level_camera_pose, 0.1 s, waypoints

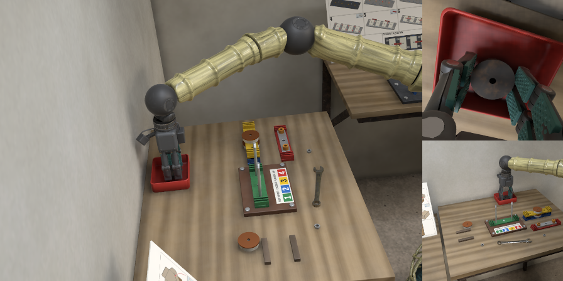R -211 916 1222, -1 100 0, -3 0 100, 52. Camera 951, -6 56 83, 99 11 0
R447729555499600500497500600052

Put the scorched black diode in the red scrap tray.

R447730555499600500497500600042
